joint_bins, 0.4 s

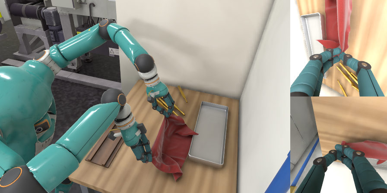R joints 121 66 -73 107 -101 92 160, 579 -175 989, 43 -14 -89, 7 99 -12, 0, tips 0 6 141, 12 -1 147, -12 -5 144. L joints 140 52 -102 86 -81 61 -135, 647 60 987, 42 -14 -90, -85 27 -45, 0, tips 0 8 145, 12 -2 145, -12 -2 146. Torso joints 384. Base. Camera 606 -624 1583, -6 80 -60, 100 8 1

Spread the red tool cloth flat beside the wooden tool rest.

123 129 127 143 147 126 142 0 128 128 128 128 128 128 128 128 128 126 135 125 148 137 138 133 0 128 128 128 128 128 128 128 128 128 128 128 128 128
